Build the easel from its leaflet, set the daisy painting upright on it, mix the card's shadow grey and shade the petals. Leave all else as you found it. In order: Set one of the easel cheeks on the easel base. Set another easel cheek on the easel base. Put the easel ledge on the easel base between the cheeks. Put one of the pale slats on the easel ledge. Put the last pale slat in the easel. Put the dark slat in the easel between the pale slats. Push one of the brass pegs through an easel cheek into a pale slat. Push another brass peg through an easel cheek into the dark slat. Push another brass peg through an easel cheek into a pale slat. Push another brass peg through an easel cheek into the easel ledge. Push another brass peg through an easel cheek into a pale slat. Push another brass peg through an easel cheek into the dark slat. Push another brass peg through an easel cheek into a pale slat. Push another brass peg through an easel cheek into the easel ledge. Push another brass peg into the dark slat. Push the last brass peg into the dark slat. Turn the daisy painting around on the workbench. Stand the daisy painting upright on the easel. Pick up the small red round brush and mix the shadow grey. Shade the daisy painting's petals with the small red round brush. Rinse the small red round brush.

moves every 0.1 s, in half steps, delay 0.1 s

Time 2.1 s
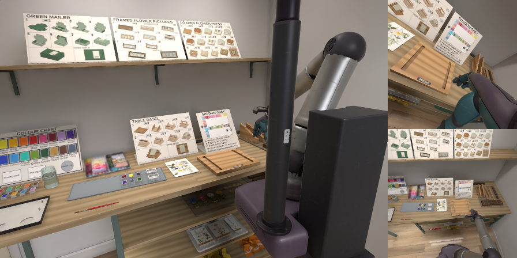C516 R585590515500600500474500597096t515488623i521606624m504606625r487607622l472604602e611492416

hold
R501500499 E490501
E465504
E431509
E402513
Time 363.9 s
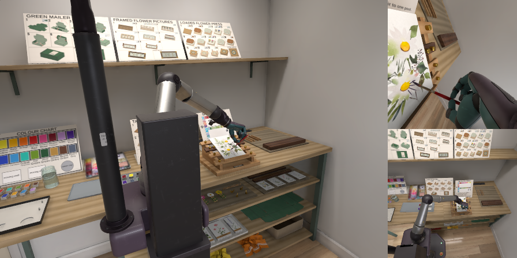C516 R564604538530588464583495556000t517536606i519553608m506544568r490541560l478540554e475514483

R521500505
R525500506
R515488507
R498478510e508494494
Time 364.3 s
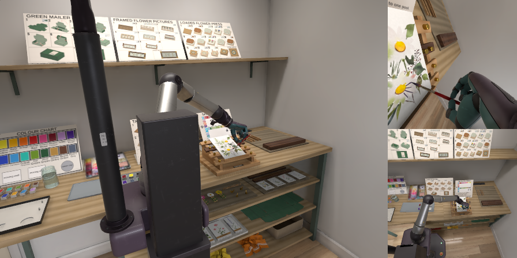C516 R567604539530588464583495556000t517536606i519553608m506544568r490541560l478540554e476515484

R470476506
R451482499
R454490496
hold
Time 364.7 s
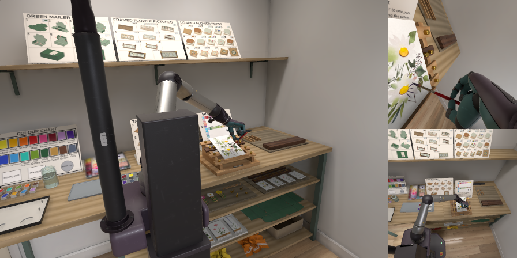C516 R562601540530588464583495556000t517536606i519553608m506544568r490541560l478540554e475513482

hold
hold
hold
R507508495
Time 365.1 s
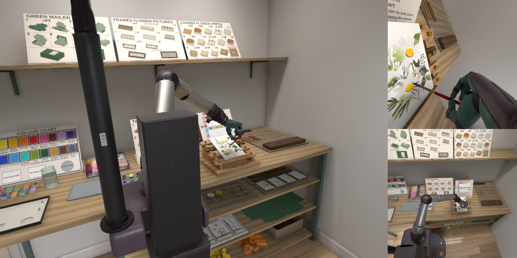C516 R560601540530588464583495556000t517536606i519553608m506544568r490541560l478540554e473512481

R514518493
R517518496
R516508502
R514500509
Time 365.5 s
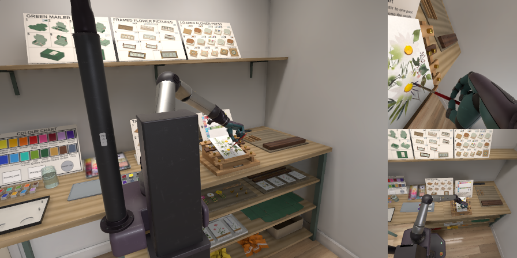C516 R563603539530588464583495556000t517536606i519553608m506544568r490541560l478540554e474513483

R512496509t501502499r500500501l501500501
R505498503
R495498493
R487500487
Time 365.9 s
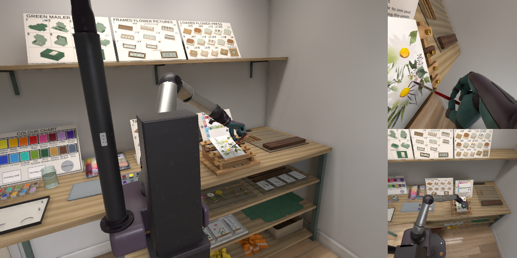C516 R564603541530588464583495556000t518536606i519553608m506544568r490541561l479540555e476515484

R485500486
R494498492
R504498501
R512496509
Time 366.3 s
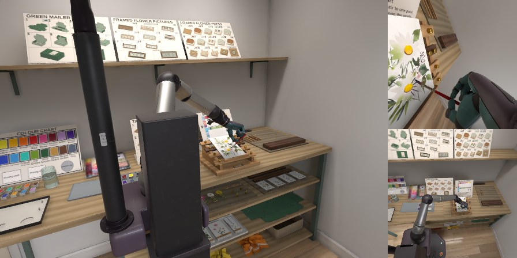C516 R563604539530588464583495556000t518536606i519553608m506544568r490541561l479540555e474514483

R514496511
R507486514
R495476513
R476476507
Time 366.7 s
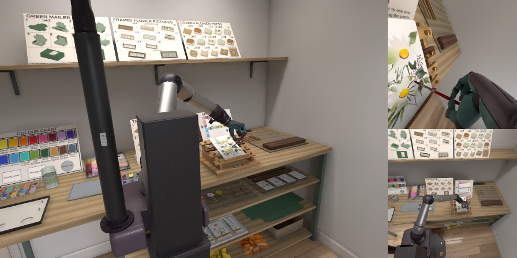C516 R565603542530588464583495556000t518536606i519553608m506544568r490541561l479540555e476515484

R460484495
R450492487
R446494486
R446494486
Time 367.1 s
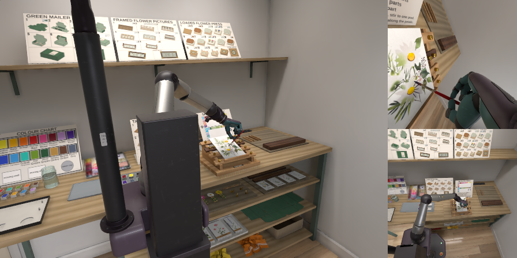C516 R558600542530588464583495556000t518536606i519553608m506544568r490541561l479540555e473513482

R450498485
R473508484
R498518483
R518518484
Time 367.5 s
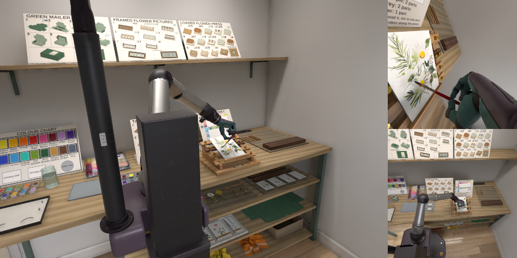C516 R551600539530588464583494556000t518536606i519553608m506544568r490541561l479540555e467510479

R525514487
R528508492
R526504494
R515492499
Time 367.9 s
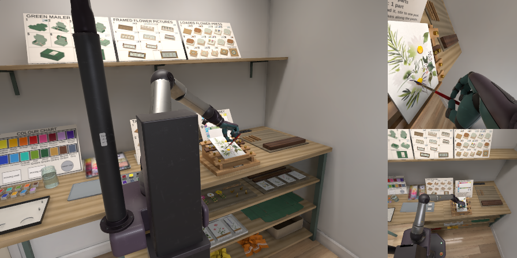C516 R555603538530588464583495556000t518536606i519553608m506544568r490541561l479540555e468511481

R500480502
R478480497
R464490486
R474508480
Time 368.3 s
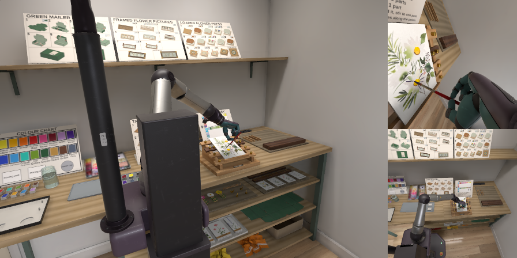C516 R554601538530588464583495556000t518536606i519553608m506544568r490541561l479540555e469511480

R496518483
R515518489e513506507
R521512497
R522504501
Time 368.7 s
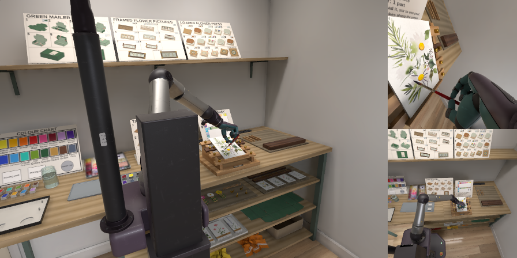C516 R554603535530588464583495556000t518536606i519553608m506544568r490541561l479540555e467510479

R518500502
R506498499
R493498496
R483496494
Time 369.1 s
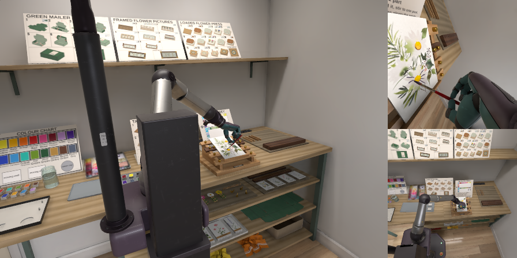C516 R556604536530588464583495556000t518536606i519553608m506544568r490541561l479540555e470511480

R479494495
R481484502
R485474513
R499466533
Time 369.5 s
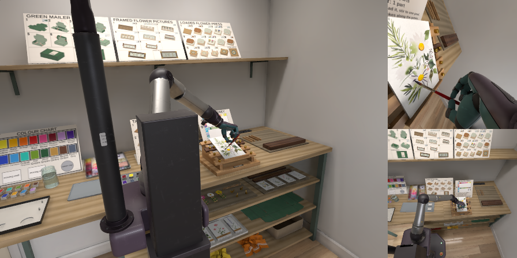C516 R553602536530588464583494556000t518536606i519553608m506544568r490541561l479540555e468510479

R513464550
R527464561
R530466566
R532464567
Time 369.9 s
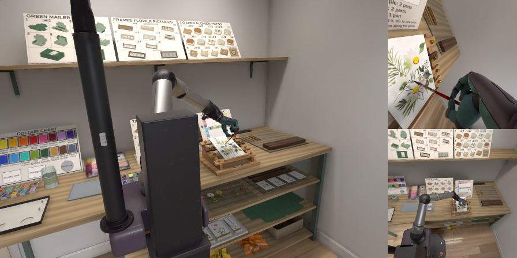C516 R554597543530588464583495556000t518536606i519553608m506544568r490541561l479540555e470511481

R529466562
R521476544
hold
hold
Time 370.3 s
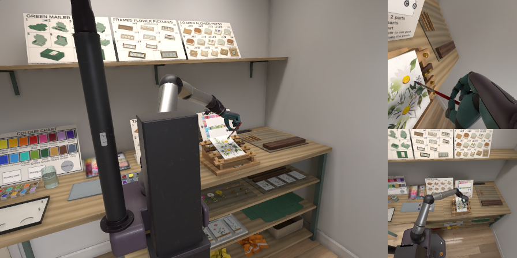C516 R560592555530588463583495556000t518536606i519553608m506544568r490541561l479540555e476516485

hold
hold
hold
R478500505
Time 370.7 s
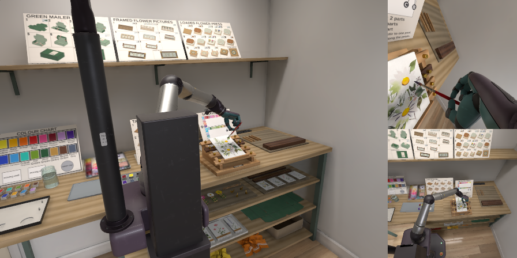C516 R560592555530588464583495556000t518536606i519553608m506544568r490541561l479540555e477517485

R458502513500500498500
R442504520
R445508518
R468514507
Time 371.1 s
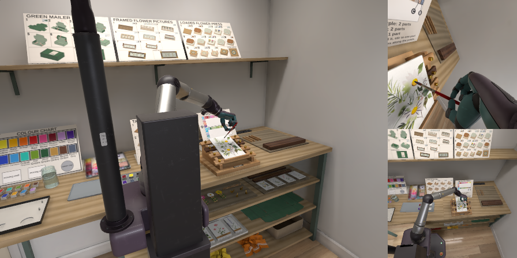C516 R553592558531588464583494556000t518536606i519553608m506544568r490541561l479540555e474517486

R494522492500502500500
R513520487
R522514486
R525506489500500500500
